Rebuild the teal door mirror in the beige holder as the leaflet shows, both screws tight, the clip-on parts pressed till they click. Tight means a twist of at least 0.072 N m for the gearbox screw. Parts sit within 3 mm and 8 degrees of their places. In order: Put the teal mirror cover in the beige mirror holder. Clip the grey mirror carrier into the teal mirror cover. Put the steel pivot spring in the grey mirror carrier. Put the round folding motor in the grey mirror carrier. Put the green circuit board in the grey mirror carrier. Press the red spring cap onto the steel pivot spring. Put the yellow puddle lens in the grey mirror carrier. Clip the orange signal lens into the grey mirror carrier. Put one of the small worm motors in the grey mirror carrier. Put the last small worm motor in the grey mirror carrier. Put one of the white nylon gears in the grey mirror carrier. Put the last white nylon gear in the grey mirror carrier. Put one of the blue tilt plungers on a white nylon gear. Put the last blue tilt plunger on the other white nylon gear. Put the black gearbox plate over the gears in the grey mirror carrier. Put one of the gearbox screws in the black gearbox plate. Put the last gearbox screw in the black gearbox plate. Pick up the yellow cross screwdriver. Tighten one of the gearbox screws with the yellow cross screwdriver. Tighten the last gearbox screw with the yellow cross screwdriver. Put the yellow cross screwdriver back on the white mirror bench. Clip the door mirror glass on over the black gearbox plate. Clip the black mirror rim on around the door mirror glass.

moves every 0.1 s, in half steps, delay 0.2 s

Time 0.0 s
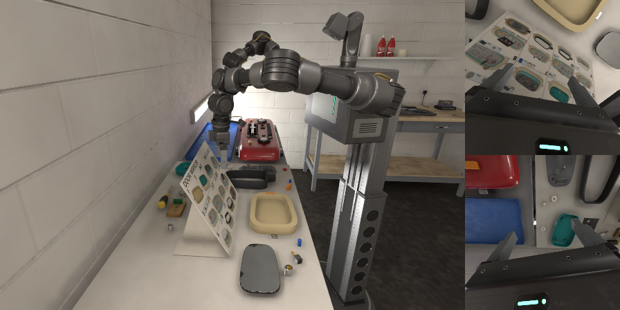C520 R491583624500600500517500401110e536486658 L486596490500600501517501402110e530511451

hold
R500494500 L500494500
R500480500e500482500 L500480500e500482500
R500462500e500464500 L500462500e500462500
R502448500e500450500 L500448500e500448500
R502444498e502446498 L502444500e500446500
R502444498e502446498 L502442500e502448500
R500452500e500452500 L500452500e500454500
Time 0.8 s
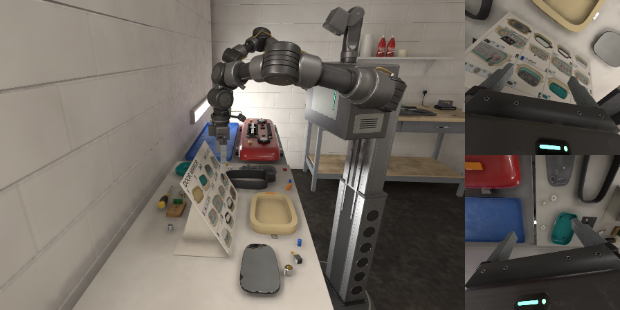C520 R491576624500600500517500401110e537481658 L486590490500600501518501402110e531505451

R500470500e496464501 L500470498e498466500
hold
hold
hold
hold
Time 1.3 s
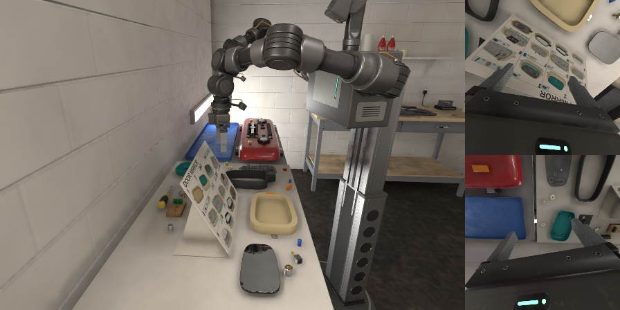C520 R491567624500600500517500401110e536471658 L486580490500600501517501402110e530495451

hold
hold
R502498502 L500500500
R501496506
R499494514502502502500
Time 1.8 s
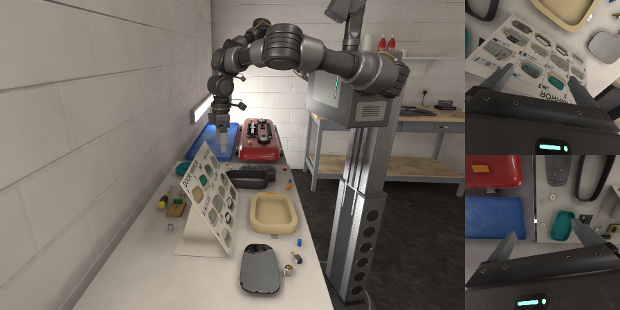C520 R491567624500600500517500401110e536471658 L486580490500600501518501402110e530495451

R500492522502504502500
R502490531501506504500
R503486537501506504500e525490517
R506486546501508504500e531488520
R507484552501508504500e535486521
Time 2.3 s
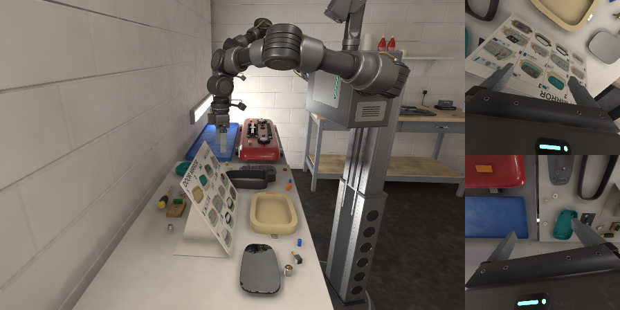C520 R491566628499600501515501401110e539470660 L486580490500600501518501402110e530496451

R510484557501510506500e540492528
R513482563503512507500e545494531
R518484566503512507500e549496533
R523486571501514506500e554498537
R527490572499514506500e558502539
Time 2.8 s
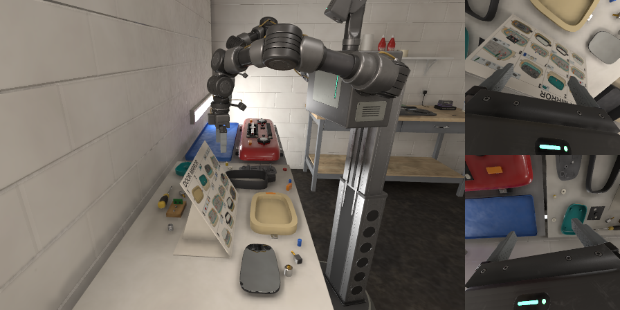C520 R493562640494600502507502400110e548468666 L486580490500600501518501402110e530496451

R531494573497514506500e560508540
R534498569497514506500e562512540
R538502568497514506500e562516540
R543508565497516504500e562522540
R544514559495516503500e560528538
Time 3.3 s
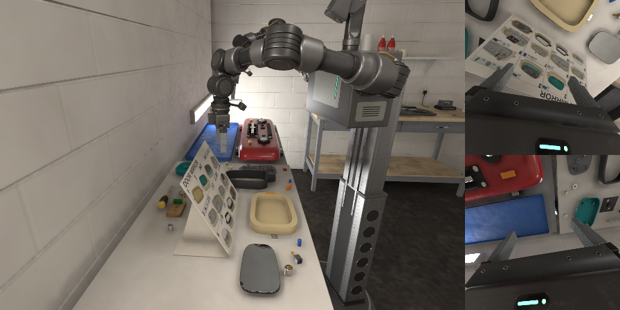C520 R499560658489599501496501400110e562469676 L486580490500600501518501402110e530496451

R547520552494516501500e559532535
R547524545494514501500
R548528539492514501500
R547534531492514501500e551546532
R547540523490512498500e545552531
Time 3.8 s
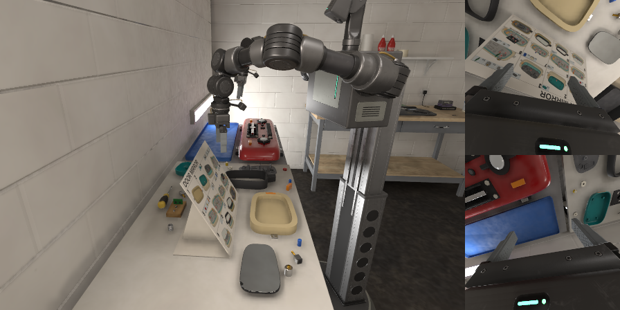C520 R510564671487599498484496401110e577476685 L486580490500600501518501402110e530496451

R541546512490510498500e536556527
R536550503489508496500e530560526
R532552494489506496500e524564523
R525552484487502495500e515564519
R521552475489500496500e507566516
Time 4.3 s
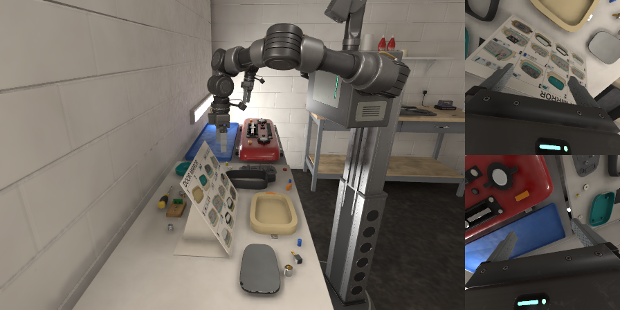C520 R520574676487599491474487404110e587489692 L486580490500600501517501402110e530496451

R516552468489496496500e503566515
R509548461489494496500e494562511
R504546456489492496500e486558508
R498540455491490496500e479554504
R497536453493488497500e473550501
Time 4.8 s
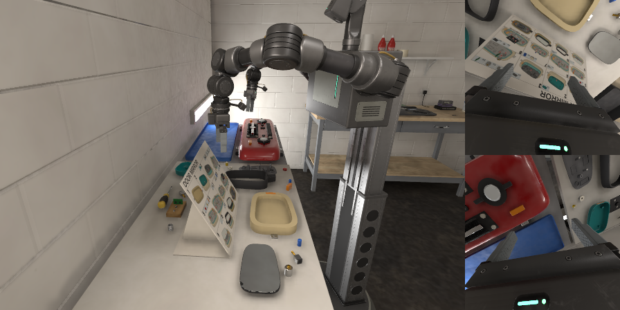C520 R524586670490598480475478406110e589504696 L486580490500600501517501402110e530495451

R492530454494486497500e467544500
R490526453496484497500e464534499
R488520457498484498500e460526495
R487514459500482498500e459522492
R484508465502482498500
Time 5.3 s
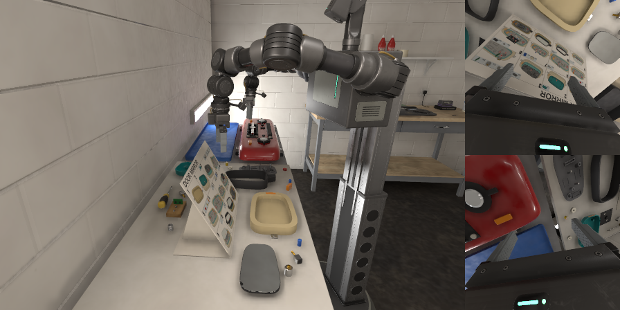C520 R523594659496596474484473405110e583515696 L486580490500600501518501402110e530495451

R485504469504482501500
R485502473506484501500e463506491
R486498479508484501500e461502491
R484492485508484499500e461502491
R486490489510486500500e463484489 Le502500500
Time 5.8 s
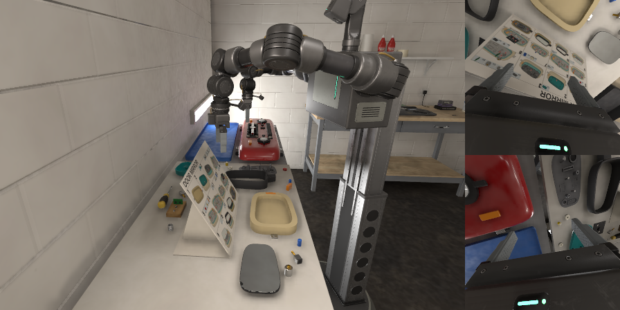C520 R520597651500597476497476403110e573519694 L486580490500600501517501402110e531496451

R483488493510486502500e467476490 Le502500500
R484484499514486503500e470466488
R483478503516486503500e468464488
R484474509516486503500e474462489
R488478510514490503500e478468488
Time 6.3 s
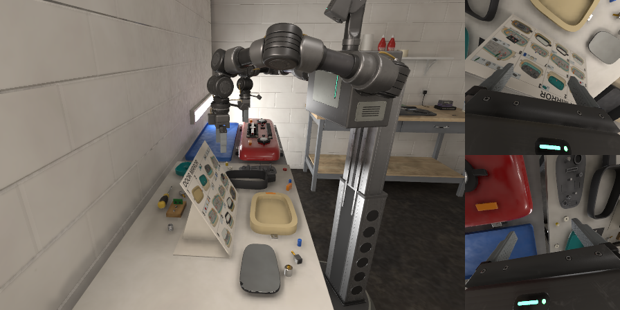C520 R516596648502598482508482402110e566518692 L486580490500600501517501402110e530495451

R490484508510492500500
R492484509510494502500
R492484511510494502500e489482494
R494484511510496502500e491480494
R494486509508496501500e494480497
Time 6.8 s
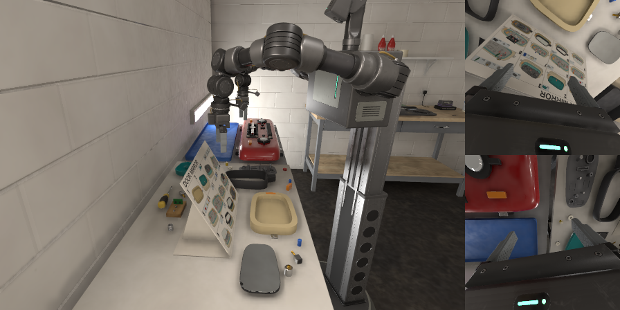C520 R513591651501600493517492402110e561511690 L486580490500600501517501402110e530495451

R497488507506496501500e496486497
R497490507504496501500e498484498
R499494506504498501500e498488498
R499496504e498492498
R500498502e496502497
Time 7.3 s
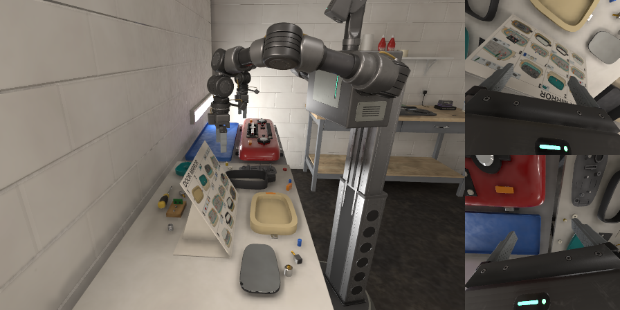C520 R512588653500600499520499402110e559507689 L486580490500600501517501402110e530495451

hold
hold
hold
B500500501
B497500509
B493500525
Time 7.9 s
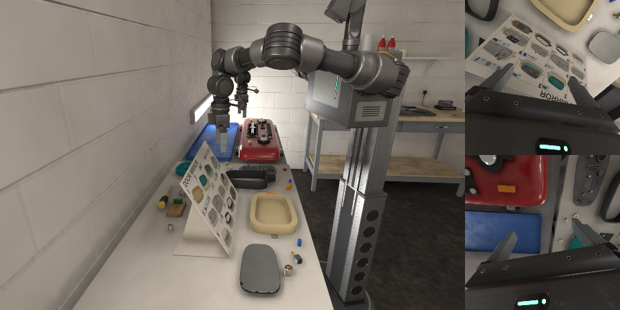C520 R512587654500600500521500402110e559507689 L486580490500600501517501402110e530495451

R501498496 L503498496 B488500543
L505498493 B484499557
B480499566
R503496494 B479499570
L504498499 B481499565
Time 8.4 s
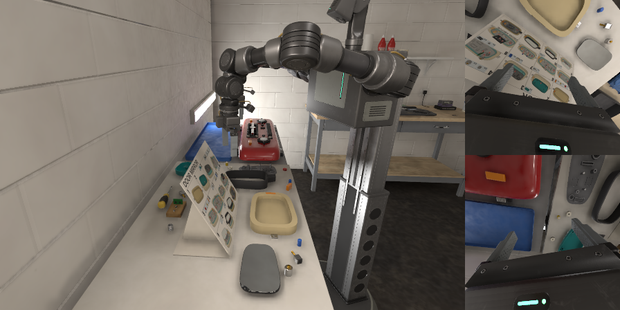C520 R504587642500600499531499405110e548506682 L496580477501600500528500404110e545495443

B484499557
B487499545
L495502505 B491500528
R497502504
R501500504 L495500503
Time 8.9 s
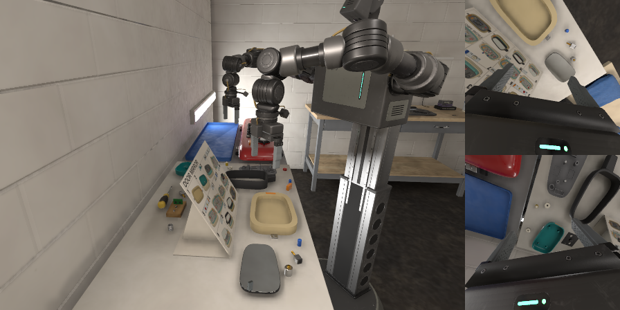C520 R495587615500600500551500414110e528506663 L524580452500600501548501412110e578495429

R499500504500500500500
L498500502
R500500500
hold
hold
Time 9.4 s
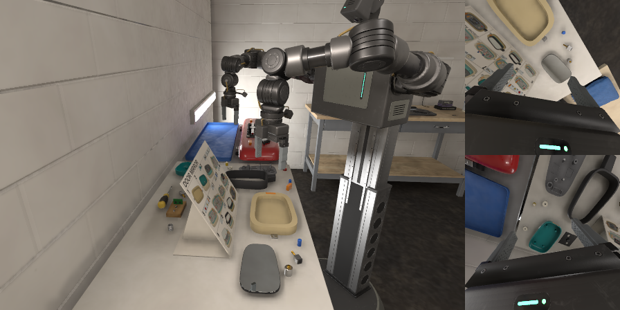C520 R494587613500600500553500415110e527506662 L525580451500600501550500413110e581495429

hold
hold
R484516499500508500460
R466532498500518500460
R442554495500534500460
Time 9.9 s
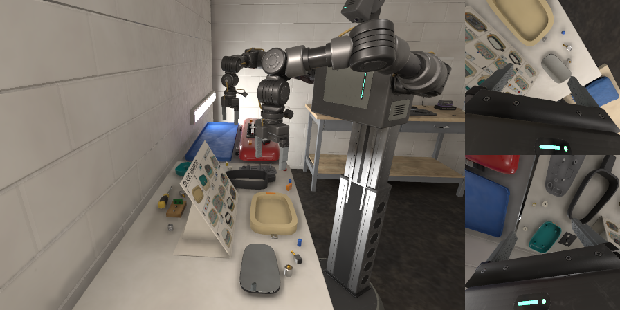C520 R494587613500600500553500415110e527507662 L526580451500600501550501413110e581495429

R422570492500544500460
R410584491500550500460e447524443
R406590493500552500460e446540439
R403592494500554502460e447556433
R404592492502554502466e445560423
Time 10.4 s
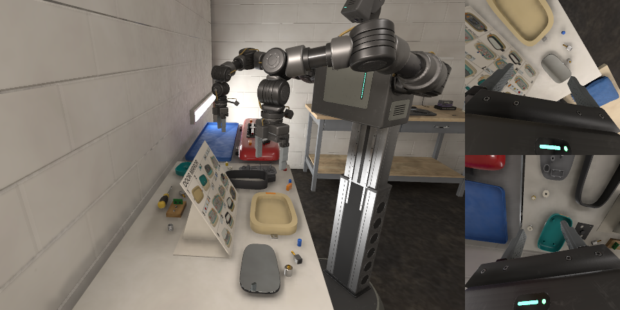C520 R480600612501600500528500404069e518508653 L526580451500600501550501413110e581495429

R410594491502552502500e449566415
R418600491500548502500e456568410
R434606494500538502500
R452606497500526502500
R474588499500514502500
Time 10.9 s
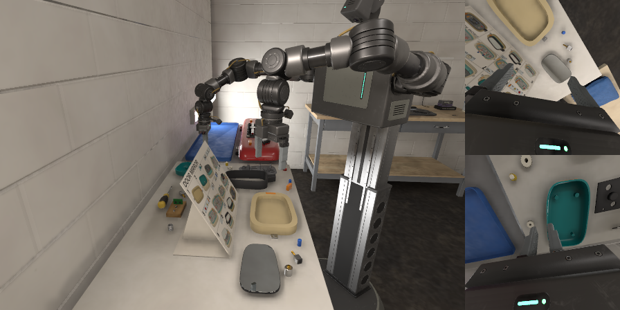C520 R459623610501600500485500401021e505522633 L526580451500600501550501413110e581495429

R490564500500506502500
R498532500
R500512500
R500500500
hold
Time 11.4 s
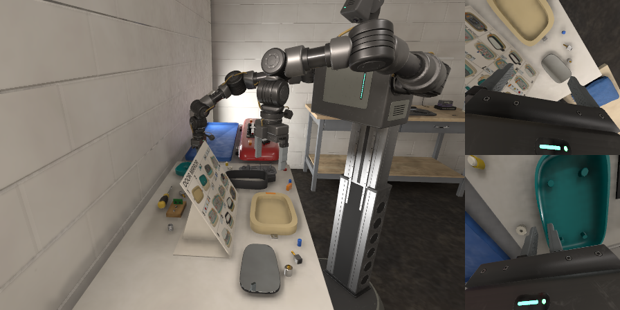C520 R452642610501600500473500404021e502537620 L525580451500600501550501413110e581495429

hold
R500510498500502502500
R500518498
R500524498
R498520498
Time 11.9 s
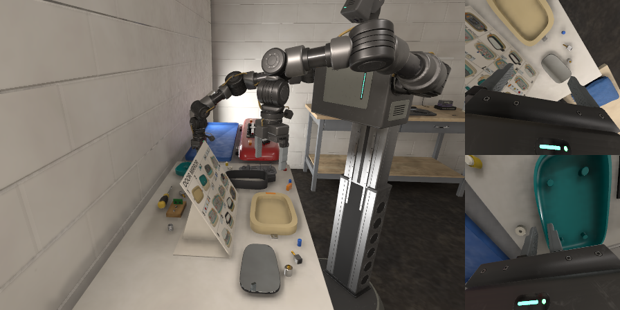C520 R452643609500600500473500404021e503537620 L526580451500600501550501413110e581495429

R500520498
R500518500
R500514500
hold
hold
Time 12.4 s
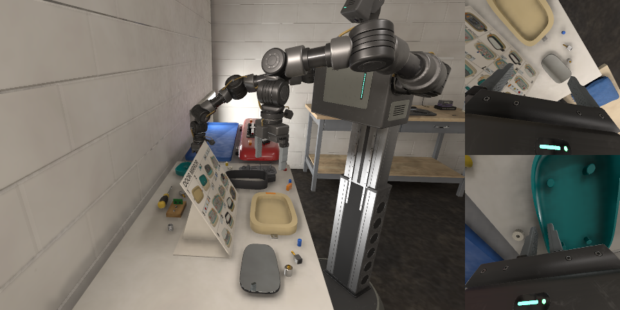C520 R452648609500600500472500404021e503541618 L526580451500600501550501413110e581495429

hold
R500500500500500500480
hold
hold
hold
hold
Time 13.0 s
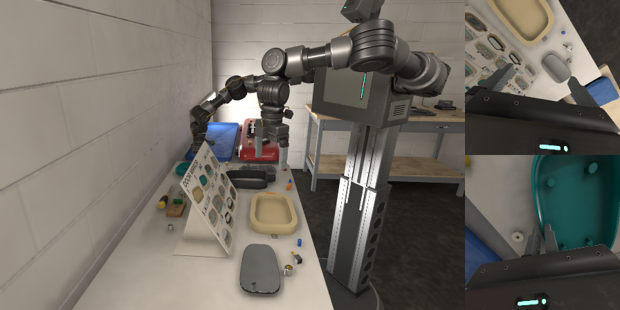C520 R452648609500600500472500404004e503542617 L526580451500600501550501413110e581495429

hold
R505476497500498500500
R514450490500492500500
R537422474500474500500
R567412458500454500500
R589418437500434500500
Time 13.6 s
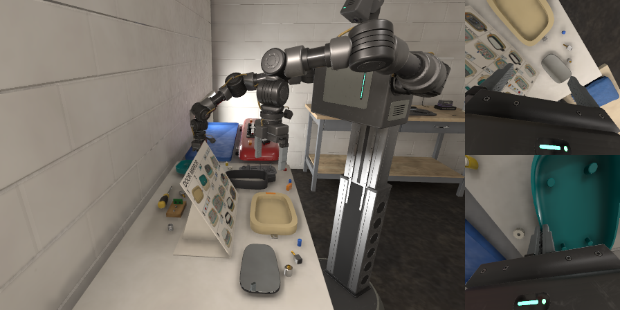C520 R453643608500600500476500403003e503539620 L525580451500600501550501413110e581495429

R602434423500424498500
R606452412500416498500
R605464406500412498500
R602474399498410498500e485478469
R599478392498408498500
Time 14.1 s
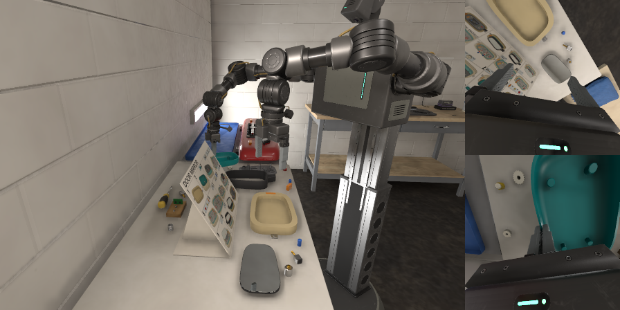C520 R475627592499600501533501406003e505524633 L526580451500600501550501413110e581495429

R596482388498406498500
R591488385500406498500
R580492385500410498500e471494391
R570496387500418498500
R561498391500446498500
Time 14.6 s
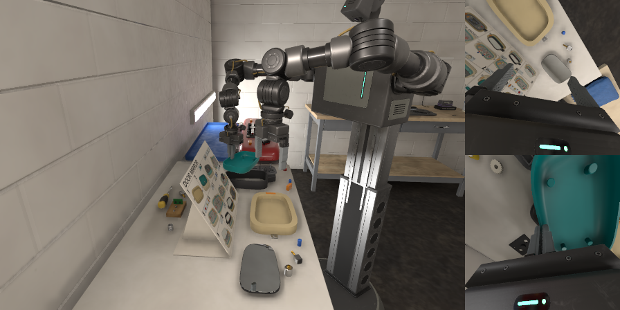C520 R497622566499600500590501455003e501521620 L526580451500600501550501413110e580495429

R557498391500474498500
R554502382
R550504373498498500500e507508365
R546506362
R538506359
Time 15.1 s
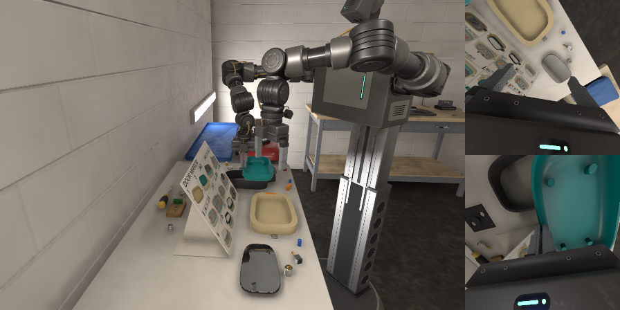C520 R511623539500600501599500486003e497522592 L526580451500600501550500413110e581495429

R535512358
R528522363
R521542376
R512558390e559544393
R508564426
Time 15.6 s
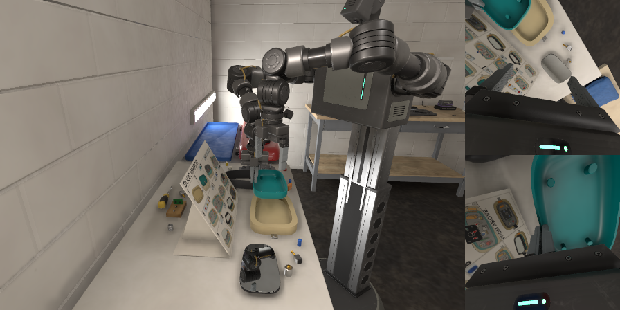C520 R520626506500600500599500487003e504526559 L526580451500600501550501413110e581495429

R501556460
R500538490
R496514499
hold
hold
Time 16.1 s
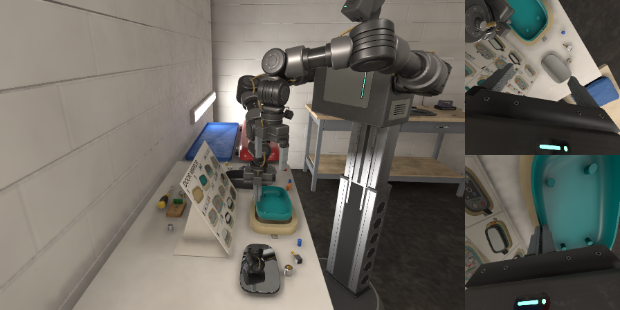C520 R522639492500600500599500487003e514536543 L526581451500600501550501413110e580495429

hold
R500500500
R500504500
R500508500500500498500
R500510500
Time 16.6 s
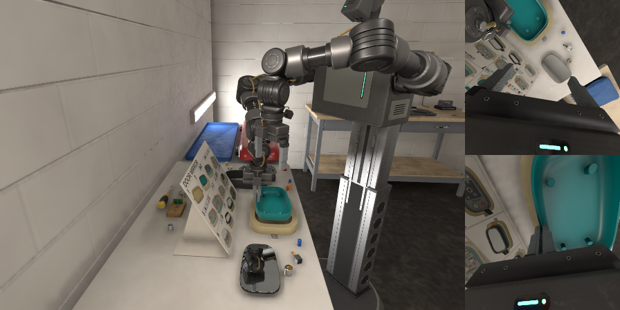C520 R521639492500600500599500487003e514536543 L526580451500600501550501413110e580495429

R500510500
R502512500
R502512500
R502512500
R500512500
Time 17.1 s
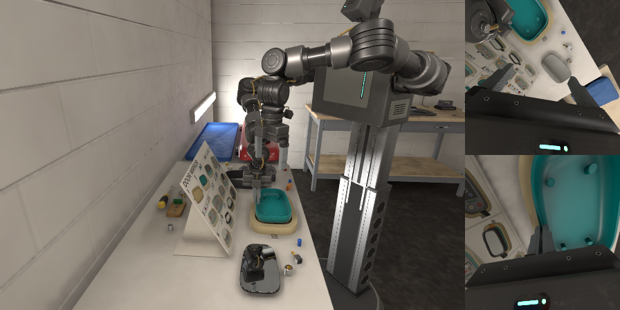C520 R521642492500600500599500487003e515538543 L526580451500600501550501413110e580495429

R500512500
R500512500
R502510500
R502508500
hold
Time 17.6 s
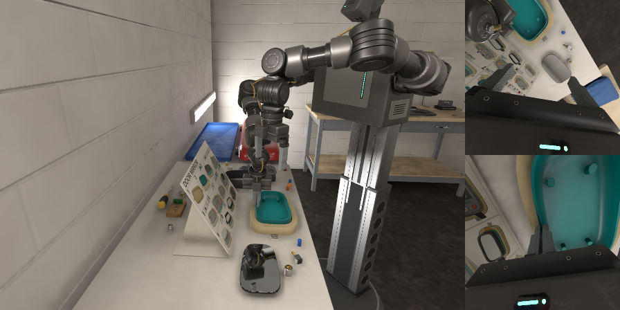C520 R521645492500600500599500487003e516541542 L526580451500600501550501413110e580495429

hold
hold
R500502500500500500511
hold
hold
hold
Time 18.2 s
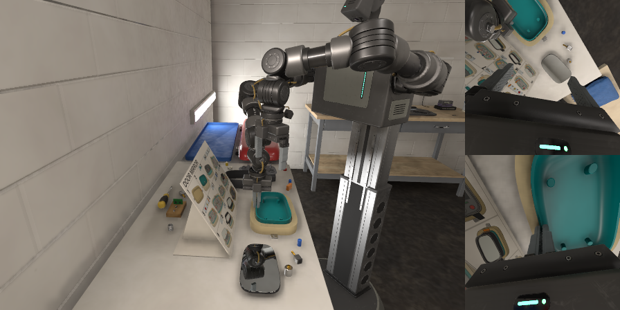C520 R521645492500600500599500487003e516541542 L526580451500600501550501413110e580495429

hold
hold
R502488502
R502468509500498500500
R503452527500492500500
R506450556500482500500
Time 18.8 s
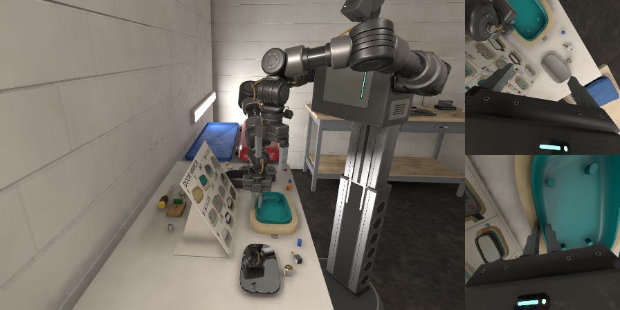C520 R521645492500600500599500487014e516541543 L526580451500600501550501413110e580495429

R510464589500472500500e453460567
R515484615500462500500e452468583
R518498632502458500511
R519504636502456500500
R518502634500458498500
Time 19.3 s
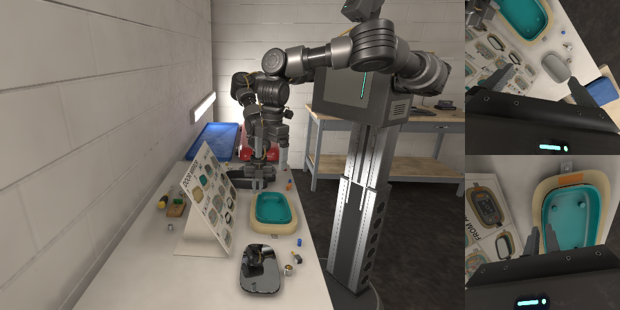C520 R523636507500600500600500504014e507533555 L526580451500600501550501413110e581495429

R519502636500456498500
R519500636500456498500e478502616
R519500636502456500500e486512621
R519502636502458500500e494518629
R518500634500458500500e506522643
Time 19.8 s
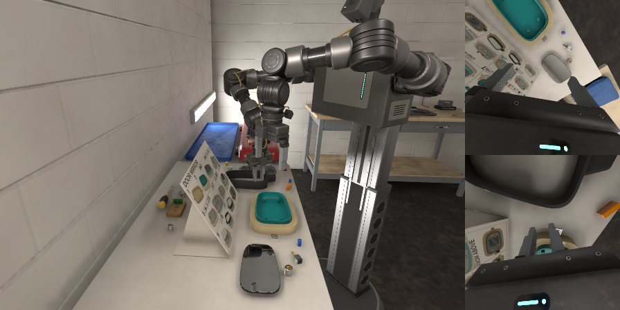C520 R528637539500600500592500539025e499531580 L526580451500600501550501413110e581495429

R518500634500456500500e515514647
R518500634500456500500e530514654
R520504634502458500500e541512660
R520506634502458500500e559510666
R519510630500458500500e571496656
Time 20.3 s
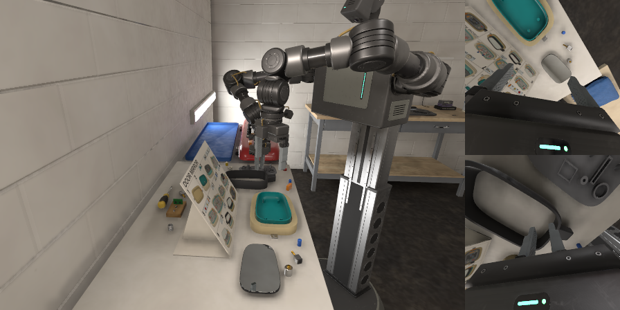C520 R532637572500600500572500569025e501535615 L526580451500600501550501413110e581495429

R517518625500458500500
R513524604500466500500
R509532573500476500500
R505526538500486500500
R502516513
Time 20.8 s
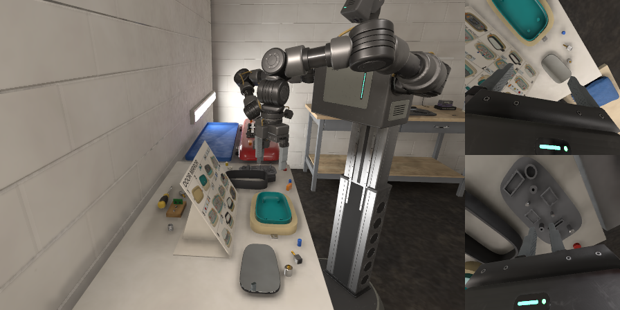C520 R536640602500600500546500589025e517535650 L526580451500600501550501413110e581495429

R500504502
hold
hold
hold
hold
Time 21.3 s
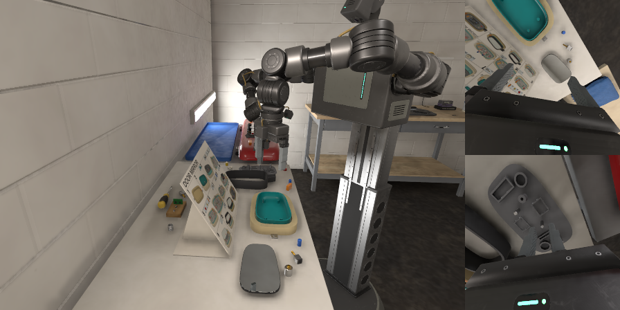C520 R536644607500600500540500592025e521535655 L525580451500600501550501413110e581495429

R500500498
hold
hold
hold
hold
